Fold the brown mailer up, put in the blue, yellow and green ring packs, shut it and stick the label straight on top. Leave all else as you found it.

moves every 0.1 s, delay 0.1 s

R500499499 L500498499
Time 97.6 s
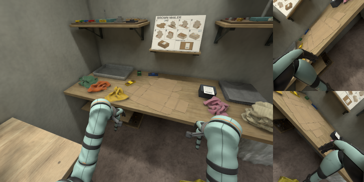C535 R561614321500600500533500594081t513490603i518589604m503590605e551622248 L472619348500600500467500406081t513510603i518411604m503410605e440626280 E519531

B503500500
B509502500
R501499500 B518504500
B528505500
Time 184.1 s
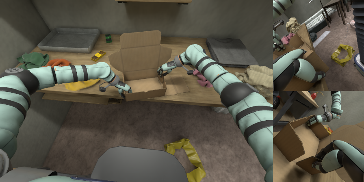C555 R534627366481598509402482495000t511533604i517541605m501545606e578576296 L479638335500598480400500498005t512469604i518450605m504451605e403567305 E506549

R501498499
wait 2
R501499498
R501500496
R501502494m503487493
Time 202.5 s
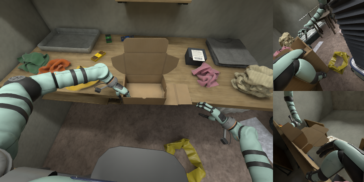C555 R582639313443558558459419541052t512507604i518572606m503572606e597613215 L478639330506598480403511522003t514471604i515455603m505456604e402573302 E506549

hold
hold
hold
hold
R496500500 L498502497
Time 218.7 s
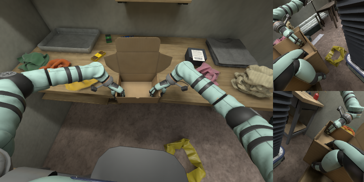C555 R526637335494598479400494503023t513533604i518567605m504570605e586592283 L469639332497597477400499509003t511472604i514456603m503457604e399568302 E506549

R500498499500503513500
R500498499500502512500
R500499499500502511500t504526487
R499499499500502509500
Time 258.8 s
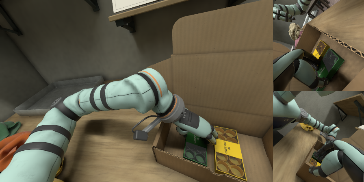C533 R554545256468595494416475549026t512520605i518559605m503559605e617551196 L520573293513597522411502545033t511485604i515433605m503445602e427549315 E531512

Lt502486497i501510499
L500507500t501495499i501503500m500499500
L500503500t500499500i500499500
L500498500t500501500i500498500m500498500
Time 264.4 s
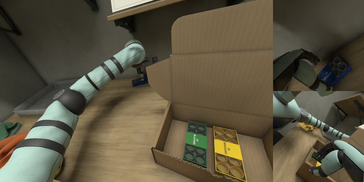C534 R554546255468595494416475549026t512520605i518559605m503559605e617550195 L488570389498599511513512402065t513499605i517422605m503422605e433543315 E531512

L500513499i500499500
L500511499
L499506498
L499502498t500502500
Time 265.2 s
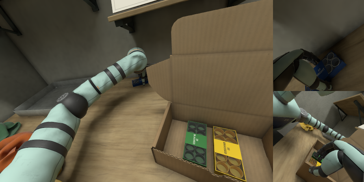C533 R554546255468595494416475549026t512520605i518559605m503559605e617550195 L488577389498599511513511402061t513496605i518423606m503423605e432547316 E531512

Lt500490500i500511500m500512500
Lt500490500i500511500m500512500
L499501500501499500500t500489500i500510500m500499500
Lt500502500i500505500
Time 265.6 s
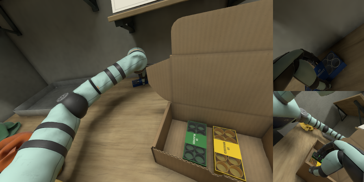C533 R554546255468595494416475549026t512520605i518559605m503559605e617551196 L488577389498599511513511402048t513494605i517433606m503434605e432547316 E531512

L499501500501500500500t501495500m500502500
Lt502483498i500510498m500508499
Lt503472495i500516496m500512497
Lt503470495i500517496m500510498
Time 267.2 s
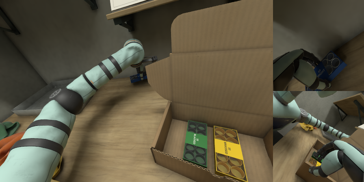C534 R554545255468594494416475549026t512520605i518559605m503559605e617550195 L487567385498599512510512401044t513492605i517436605m503435605e428541314 E531512

L482485453499518500500
L482487451499519500500
L483487453499519500500
L484487455498519500500
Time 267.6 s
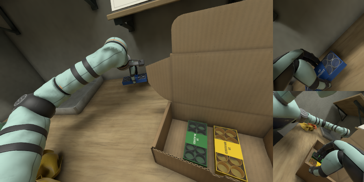C534 R554545255468595494416475549026t512520605i518559605m503559605e617550195 L480560366502599513484513402044t513492605i517436605m503435605e409537308 E531512

L485488458498519500500
L486488461499519500500t501469493m501510497
L487489463499519500500
L488490466498519500500
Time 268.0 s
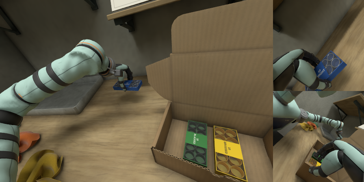C534 R554545255468595494416475549026t512520605i518559605m503559605e617550195 L474555348505599512457513411044t513492605i517436605m503435605e393532297 E531512

L489490469498520500500
L490490470499520500500
L492491470499519500500
L495492471499519500500
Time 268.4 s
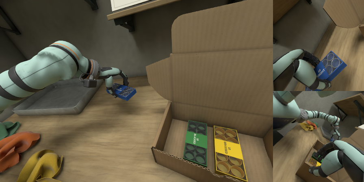C534 R554545255468595494416475549026t512520605i518559605m503559605e617550195 L469552334508599509433512427044t513492605i517435605m504435605e383525285 E531512

L499492472499519500500
L505493472499519500500
L510494473499520499500
L516495474500520499500
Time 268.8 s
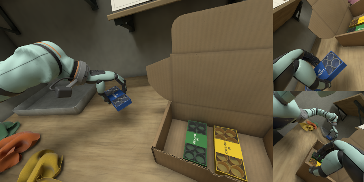C534 R554545255468595494416475549026t512520605i518559605m503559605e617550195 L469550322510599506415512448044t513492605i517435605m504435605e379521277 E531512

L521496475500519500500
L526497475499519500500
L531497476499519500500
L537498477500519499500e530516540
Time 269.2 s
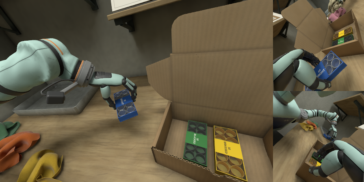C534 R554545255468595494416475549026t512520605i518559605m503559605e617550195 L478549311511599503404512475044t513492605i517435605m504435605e382524284 E531512

L542499478500519499500e540515542
L545500478500519500500e548515542
L547501478499519500500
L548500478499519499500
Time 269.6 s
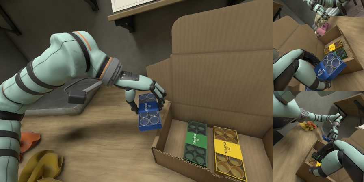C534 R554545255468595494416475549026t512520605i518559605m503559605e617550195 L497549301511599500401511504044t512492605i517435605m504435605e399531302 E531512

L548501478500519499500
L546503479500518499500
L542506481500516499500
L531514486500512499500
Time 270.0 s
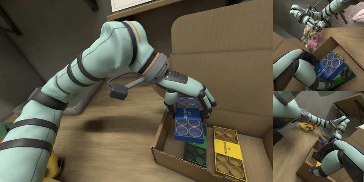C534 R554545255468595494416475549026t512520605i518559605m503559605e617550195 L518551292510599495406511533044t512492605i517435605m504435605e425536313 E531512

L519524491500508498500
L508533496
L501535499
L499529499
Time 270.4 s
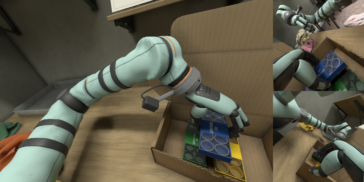C534 R554545255468595494416475549026t512520605i518559605m503559605e617550195 L528561288510599494411512545044t512492605i517435605m504435605e435544315 E531512

L499520499
L499510499
hold
hold
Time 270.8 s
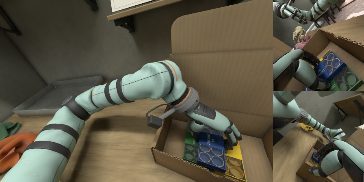C534 R554545255468595494416475549026t512520605i518559605m503559605e617550195 L528571287511599494411513544044t512492605i517435605m504435605e434550315 E531512

Lt501477496i500514497m500509498
Lt500492500i500505500m500503500
L499498500t500501500i500499500m500499500
Lt500501500
Lt500501500i500498500m500498500
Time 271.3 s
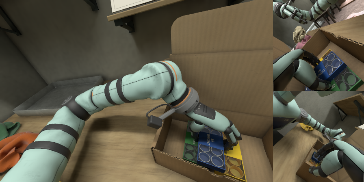C534 R554545255468595494416475549026t512520605i518559605m503559605e617550195 L528571288511599494411512545048t512494605i518434606m504433606e434550315 E531512

Lt500502500i500498500m500498500
Lt500504500i500493500m500493500
Lt500508500i500490500m500490500
Lt500504500
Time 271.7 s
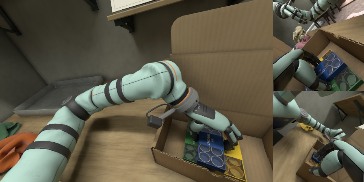C534 R554545255468595494416475549026t512520605i518559605m503559605e617550195 L528571288511599494411513544055t512497605i518430606m503429606e434550315 E531512

hold
Lt500499500
L499498499t500498500
L499496499
L499486499
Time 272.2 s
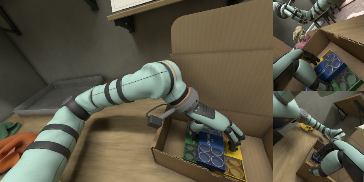C534 R554545255468595494416475549026t512520605i518559605m503559605e617550195 L528571288511599494411513544065t512500605i518423606m503423606e434550315 E531512

L499478499
L499484499
hold
hold
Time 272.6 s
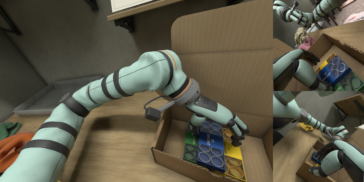C534 R554545255468595494416475549026t512520605i518559605m503559605e617550195 L528565288511599494411512545064t512499605i518423606m503423606e435546316 E531512

hold
hold
hold
L498498500
hold
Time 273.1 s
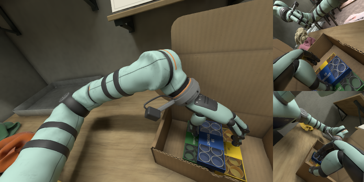C534 R554545255468595494416475549026t512520605i518559605m503559605e617550195 L527565288511599494411513544063t512499605i518423606m503423606e435546315 E531512

hold
hold
R499497499 L499497499
R499493498e499495500 L499493498501500500500e501493498
R499488498501500500500e497489498 L499487498e500488496
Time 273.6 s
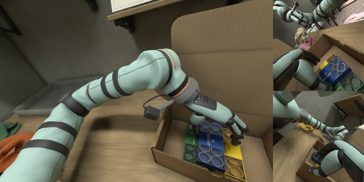C534 R554545255468594494416475549026t512520605i518559605m503559605e617550195 L527565288511599494411512544063t512499605i518423606m503423606e435546315 E531512

R498483497e496484497 L498482498e499485493
R498480498e495480497 L498480498e499482492
R499477499e494477497 L499477499e499479491
R499474499e494475498 L499475499501500500500e500477490
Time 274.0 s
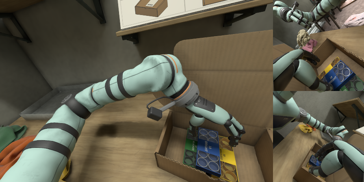C531 R557548259468595495417474549026t512520605i518559605m503559605e618553197 L530567292511599495412512546063t512499605i518423606m503423606e437549319 E531512

R499474499501500499500e493475498 L499474499e500477490
R499476499e493476497 L499476500e499478490
R499477499e493476497 L499477500e499477490
R499478500e494476497 L499478500e499478490
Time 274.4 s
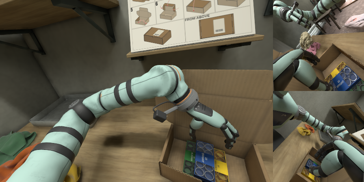C528 R561552266468595496417474550026t512520605i518559605m503559605e619556202 L535571300511599495412512547063t512499605i518423606m503423606e442553323 E531512

R499479500e494477498 L499479499e500479491
R499480500e494480498 L499480499e500481491
R499479499e494478498 L499479500e500480491
R499477499e494477498 L499478499e500479491
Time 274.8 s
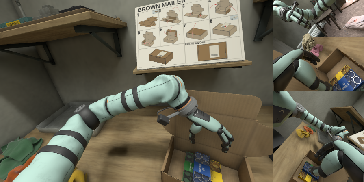C525 R565556273468595496418474551026t512520605i518559605m503559605e619559206 L540576307511599495413512548063t512499605i518423606m503423606e446556327 E531512

R499479499e494479499 L499478499e501479491
R500479500e494478499 L499479500e501479491
R499478500e494477499 L500478500e501480492
R499479500e494479499 L499479500e501481492
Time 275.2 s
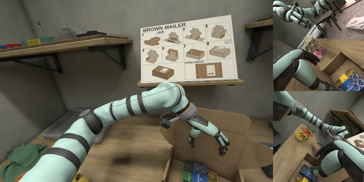C522 R569560279468595496418474551026t512520605i518559605m503559605e620562210 L544579313511599495413512548063t512499605i518423606m503423606e450559330 E531512

R499479500e494479499 L499479499e501481492
R499478499e494478500 L499478499e501480492
R499480499500500500500e494479499 L499480499e501481492
R500479500e494478500 L499479500e502480492
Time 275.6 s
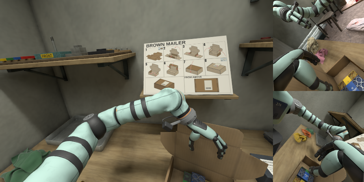C519 R573563285468595496418475552026t512520605i518559605m503559605e621563214 L547582319511599495413512548063t512499605i518423606m503423606e454561332 E531512

R499477500e494477500 L499478500e502479492
R499478500e494477500 L499478500499500500500e502479493
R499479500e495478500 L499479500e503481493
R499479500499500500500e495479501 L499479500e503482493
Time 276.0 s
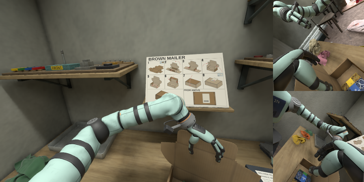C517 R576565290468595497419474552026t512520605i518559605m503559605e622565219 L551584324511599494414512549063t512499605i518423606m503423606e457564334 E531512

R499479500e495480501 L499480500e502481494
R499480500e496481500 L500481499e503482494
R499482499e496482500 L499482499e503485494
R500484499e496483499 L499484500e502486494
